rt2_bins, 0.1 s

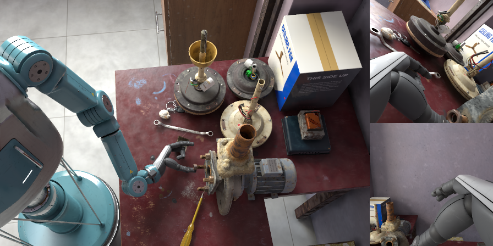R 425 -84 555, -12 79 -60, 81 43 40, 96, tips 15 -12 123, 21 106 124, 4 106 125. L 385 440 49, 74 66 -15, 67 -72 17, 60, tips 10 6 123, 15 -93 126, 6 -44 74. Camera 633 92 1256, -26 32 -91, 78 63 0

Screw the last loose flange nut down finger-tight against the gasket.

0 128 128 128 128 128 128 0 128 128 128 128 128 128 128 128 128 127 130 131 128 128 128 115 129 127 128 128 128 128 128 128 128
